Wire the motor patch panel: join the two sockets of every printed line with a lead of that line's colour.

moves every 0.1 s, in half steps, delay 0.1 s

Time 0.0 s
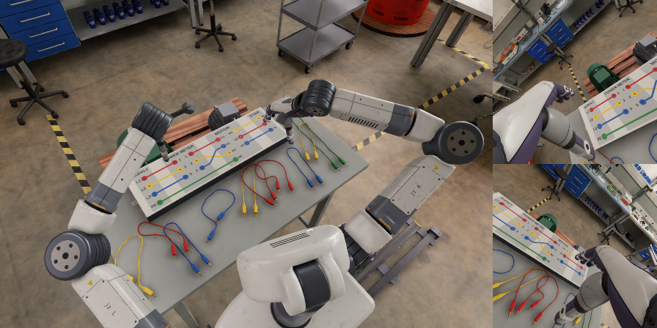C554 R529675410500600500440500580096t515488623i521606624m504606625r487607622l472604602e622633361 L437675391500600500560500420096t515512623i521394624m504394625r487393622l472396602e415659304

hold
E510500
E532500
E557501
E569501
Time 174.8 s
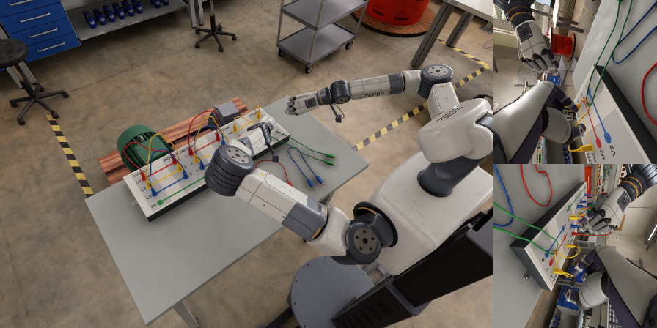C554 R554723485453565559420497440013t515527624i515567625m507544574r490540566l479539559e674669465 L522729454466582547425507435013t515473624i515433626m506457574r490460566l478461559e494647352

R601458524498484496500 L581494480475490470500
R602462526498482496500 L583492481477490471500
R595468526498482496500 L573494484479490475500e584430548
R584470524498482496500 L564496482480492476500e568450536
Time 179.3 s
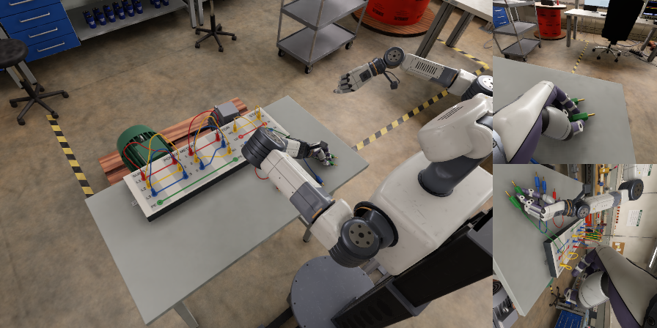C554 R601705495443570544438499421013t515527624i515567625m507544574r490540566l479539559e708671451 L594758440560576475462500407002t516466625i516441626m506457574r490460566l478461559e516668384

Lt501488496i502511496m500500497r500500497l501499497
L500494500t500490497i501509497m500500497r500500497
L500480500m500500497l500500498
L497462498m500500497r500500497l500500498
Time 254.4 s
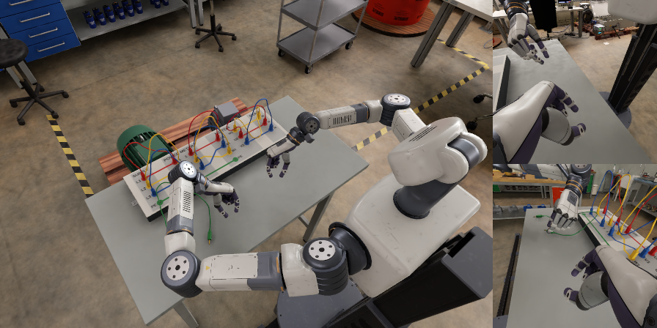C554 R533735407498583445400496496013t515527624i515566625m507544574r490540566l479539560e639691450 L491739369530581450414500449013t515472624i515433625m507457574r490460566l478461559e466695304

R495508487482504494500 L495506489492500494500
R497504493491502499500 L498502496
L498502499497500500500
hold
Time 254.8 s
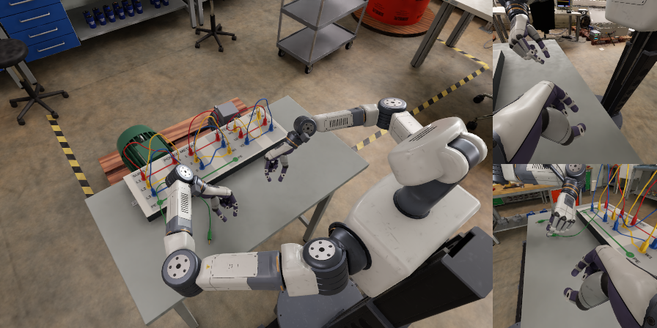C554 R532737404500577436400499500013t515527624i515566625m507544574r490540566l479539560e637695449 L491740367533577445414500449013t515472624i515433625m507457574r490460566l478461559e466695304

L500500500
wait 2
B500503500
B500512500
B500524500
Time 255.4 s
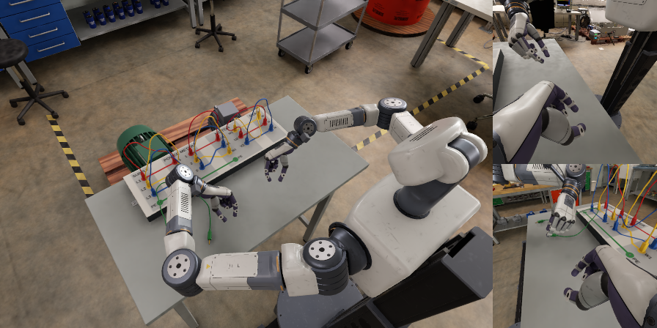C554 R532737404500577436400499500013t515527624i515566625m507544574r490540566l479539560e637695449 L490740366533577444414500449013t515472624i515433625m507457574r490460566l478461559e466696304

B499537500
B499547500
B499555500
B499560500
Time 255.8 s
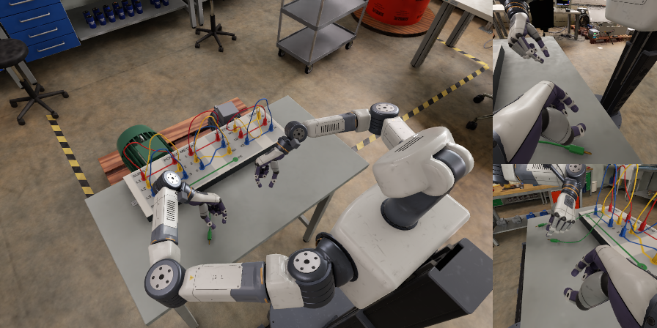C554 R523737397499577436400499500013t515527624i515566625m507544574r490540566l479539560e625695441 L481740360532577444414499449013t515472624i515433625m507457574r490460566l478461559e455695296

B499563500
B499564500
R498500499 B499562500
B499556500
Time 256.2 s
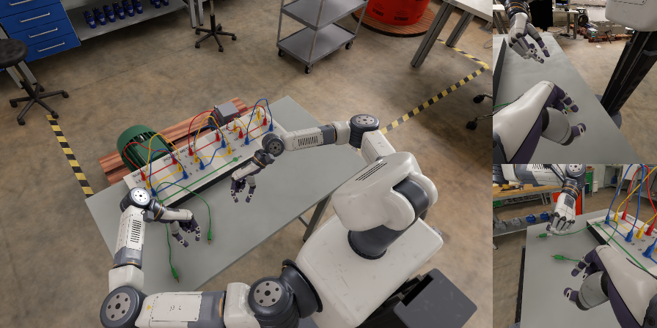C554 R498737379500577436400499500013t515527624i515566625m507544574r490540566l479539560e604695425 L457740342533577445414500449013t515472624i515433625m507457574r490460566l478461559e433695280

B499549500
B499539500
B500527500
B500515500
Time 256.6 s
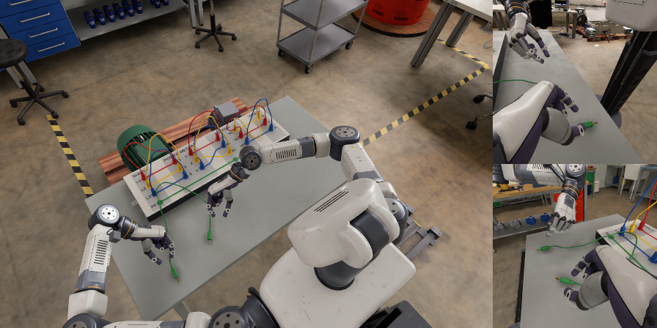C554 R480737366500577436400500500013t515527624i515566625m507544574r490540566l479539560e586695411 L439740328533577445414500449013t515472624i515433625m507457574r490460566l478461559e415695267

hold
hold
hold
hold
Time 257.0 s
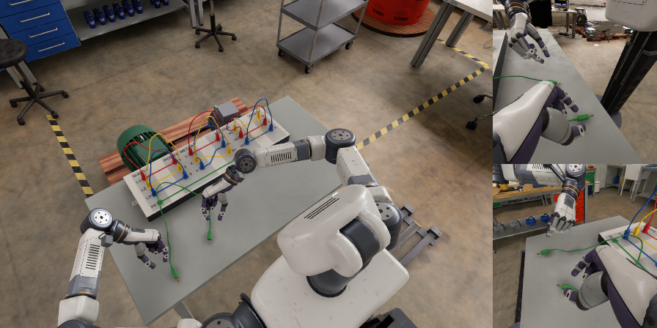C554 R478737364500577436400499500013t515527624i515566625m507544574r490540566l479539560e583695409 L436740326533577445414500449013t515472624i515433625m507457574r490460566l478461559e412696265

hold
L507516497
L520532497
L532550493
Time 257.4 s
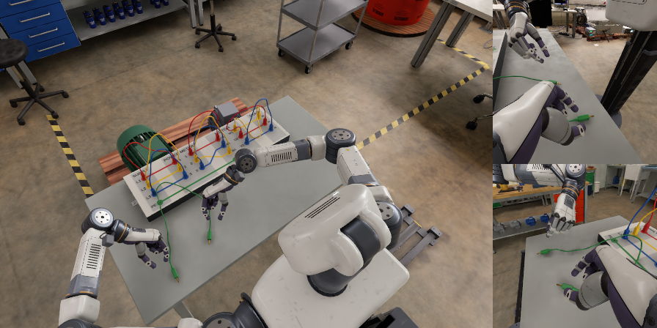C554 R478737364500577436400499500013t515527624i515566625m507544574r490540566l479539560e583695409 L437742326533577445414500449013t515472624i515433625m507457574r490460566l478461559e412696265

L536560491500498500500
L529558491
L519548494
L510532497
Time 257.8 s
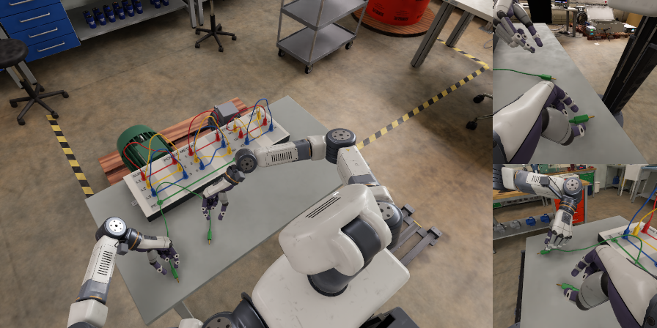C554 R478737364500577436400499500013t515527624i515566625m507544574r490540566l479539560e583695409 L443753325533576445414500448013t515472624i515433625m507457574r490460566l478461559e414701263

L504516498
L500506500
hold
hold
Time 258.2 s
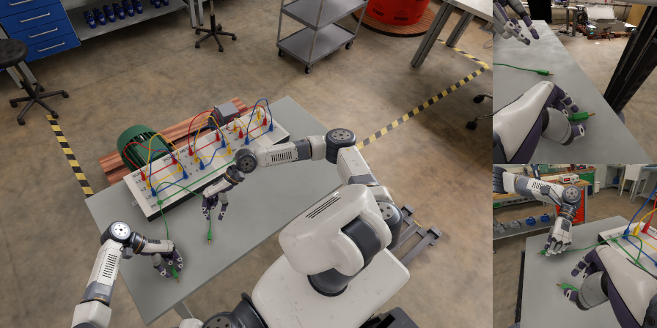C554 R478737364500577436400499500013t515527624i515566625m507544574r490540566l479539560e583695409 L445758324533577445414500448013t516472624i515433625m507457574r490460566l478461559e415703263

Lt499495500i500506500
Lt499497499i500504499
Lt500486496i501514496m500500498r500500498l501500498
Lt501478493i503521492m500500497r500500497
Lt502478492i504521492m500500497r500500497l501500497
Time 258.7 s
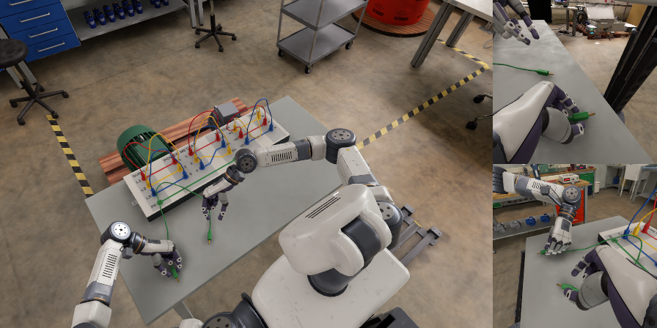C554 R478737364500577436400499500013t515527624i515566625m507544574r490540566l479539560e583695409 L445758324533577445414500448004t516467623i516440624m507457574r490460565l479461559e415703263

Lt501487496i502513496m500500497r500500497
R500504500 L500498500t500495498i500506498m500500497r500500497l500500498
R496522499500498500500 L500486500m500500497r500500497l500500498
R491542496 L500472500t501494498m500500497r500500497l500500498
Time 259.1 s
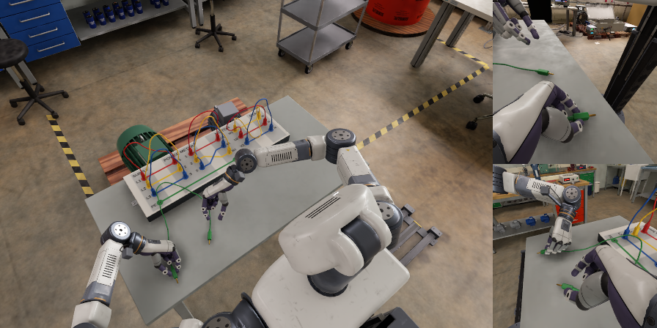C554 R478737364500577436400499500013t515527624i515566625m507544574r490540566l479539560e583695409 L445758324533577445414500448001t515465623i516441624m507457570r490460562l479461556e415703263

R487552493500498497500 L500454500t501492498i501508498m500500497r500499497l500499498
R489548495500496497500 L500444500e490474493
R494530498 L500458500m500500497r500499498l500499498
L500482500
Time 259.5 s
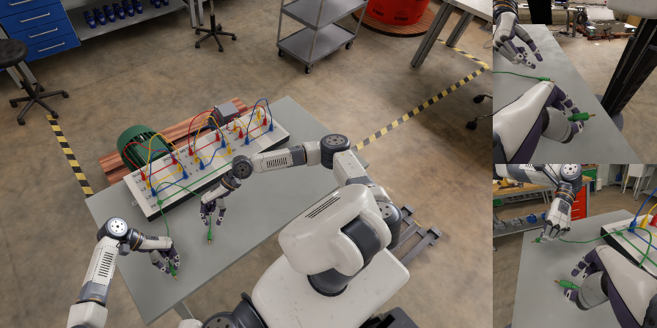C554 R476747363502576436400501497013t515527624i515566625m507544574r490540566l479539560e579701407 L445749324533577445414500448001t515465623i516441625m507456566r490459558l479460553e413699262

L500496500
Lt501491498i501509497m500499498r499499499l500499499
hold
hold
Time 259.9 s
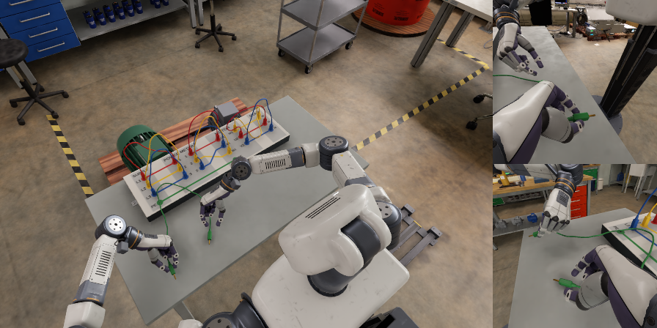C554 R475748363502577436400501497013t515527624i515566625m507544574r490540566l479539560e579702407 L445747324533577445414500448002t515465623i516441625m507456564r490459557l478459552e413698261

Lt502491497r500498499
hold
hold
L502500501
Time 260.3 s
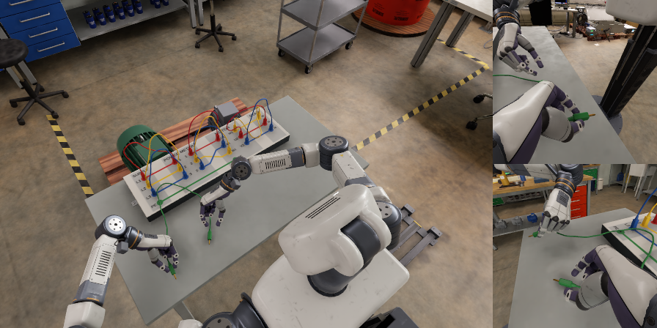C554 R475748363502577436400501497013t515527624i515566625m507544574r490540566l479539560e579702407 L445747324533577445414500448002t516465623i516441625m507455563r490457556l478458551e413698261

hold
R502500501
hold
R500500500
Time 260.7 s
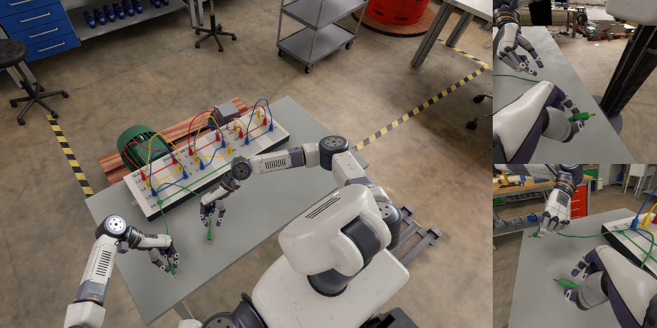C554 R475748363502577436400501497013t515527624i515566625m507544574r490540566l479539560e579702407 L445747324533577445414500448002t516465623i516441625m507455563r490457556l478458551e413698261

R496508495
R490520486
R490532480
R490540480500502503500
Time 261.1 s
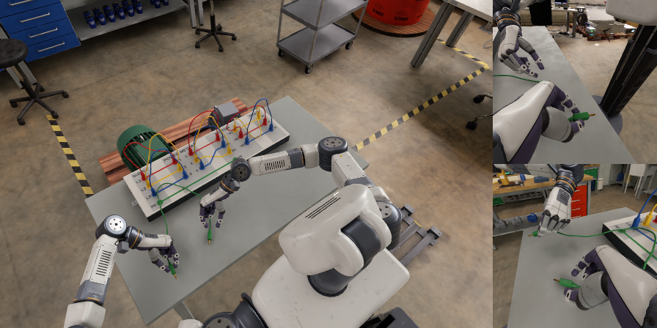C554 R475750362502576436400501497013t515527624i515566625m507544574r490540566l479539560e578703406 L445747324533577445414500448002t516465623i516441625m507455563r490457556l478458551e413698261

R492538484e489516492
R497526490
R500514497
hold
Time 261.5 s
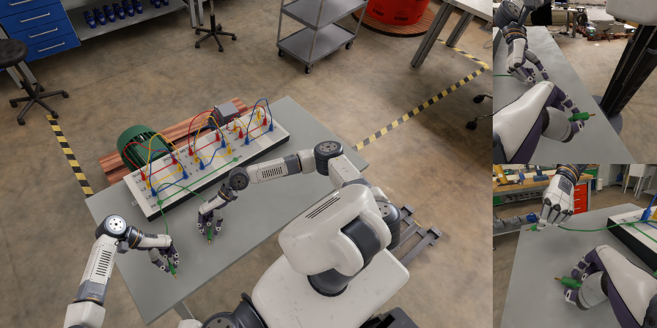C554 R473757359501577436400499498013t515527624i515566625m507544574r490540566l479539560e576706405 L445747324533577445414500448002t516465623i516441625m507455563r490457556l478458551e413698261

hold
Rt499504500i500496500
Rt499502500i500497500
Rt500509498i501492498m500500499r500500498l500500498
Rt501518495i503484495m500500497r500500497l501500497
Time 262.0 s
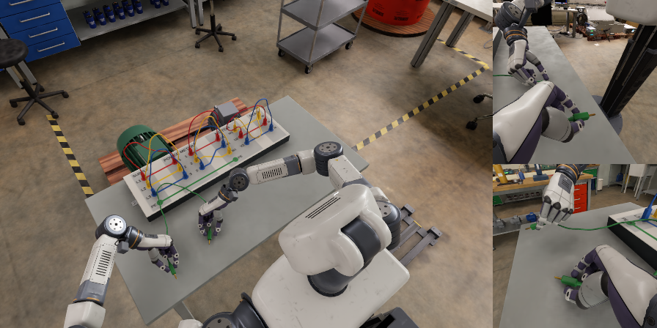C554 R473758359501577436400499498011t516528624i515565625m507544574r490540566l479539560e576707405 L445747324533577445414500448002t516465623i516441625m507455563r490457556l478458551e413698261

Rt501522492i503479492r500500497
Rt501516495i502485494m500500497r500500497l501501497
R498498499i502484494m500500497r500500497
R500486500t502516495i503484494m500500497r500500497l500500498
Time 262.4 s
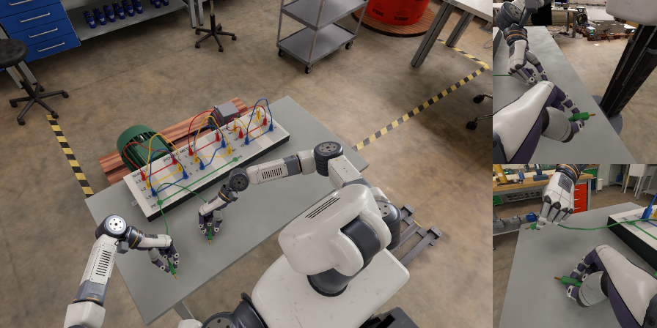C554 R473758359501577436400499498001t516535622i516558624m507544571r490540563l479539557e576707405 L445747324533577445414500448002t516465623i516441625m507455563r490457556l478458551e413698261

R502472501t502518493i503483493m500500497r500500497l500500498
R505454503t502519493i503482493m500500497l500500498
R508444506t502520493i503481492m500500497r500501497l500501498
R508460506m500500497l500501498
